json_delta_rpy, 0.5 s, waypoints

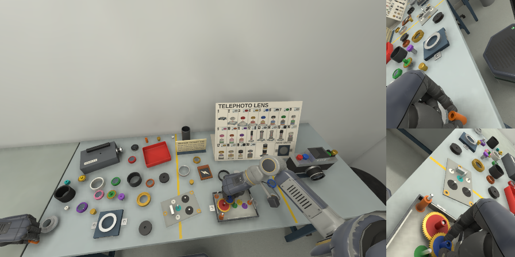R 347 -186 45, 0 0 -100, 3 100 0, 2, tips 16 34 124, 16 56 125, 6 45 63, -10 43 56, -22 42 51. L 285 543 35, 0 0 -100, -15 99 0, 2, tips 15 -33 124, 16 -57 125, 7 -43 71, -10 -41 63, -21 -40 57. Base. Camera 114 -7 701, 70 -8 -71, -11 -99 0

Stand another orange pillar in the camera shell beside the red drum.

{"right": {"position": {"x": 0.0, "y": -2.0, "z": 16.8}, "grip": 0.12, "thumb": {"thumb_x": 0.0, "thumb_y": -7.0, "thumb_z": 0.0}, "index": {"index_x": -1.0, "index_y": 9.9, "index_z": 0.0}, "middle": {"middle_x": 0.0, "middle_y": -2.0, "middle_z": 3.0}, "ring": {"ring_x": 0.0, "ring_y": -2.0, "ring_z": 3.0}, "little": {"little_x": 0.0, "little_y": -1.0, "little_z": 4.0}}, "left": {"position": {"x": 7.5, "y": -60.0, "z": 63.2}, "rotation": {"roll": -0.5, "pitch": 0.0, "yaw": 0.3}, "grip": 0.00, "thumb": {"thumb_x": 0.8, "thumb_y": -9.9, "thumb_z": -2.9}, "index": {"index_x": 1.1, "index_y": 9.1, "index_z": -3.1}, "middle": {"middle_x": 0.0, "middle_y": -0.1, "middle_z": -5.0}, "ring": {"ring_x": 0.1, "ring_y": -1.0, "ring_z": -5.4}, "little": {"little_x": 0.5, "little_y": -1.0, "little_z": -3.9}}, "base": {"forward": -0.3, "left": 0.2, "turn_left": 0.0}}
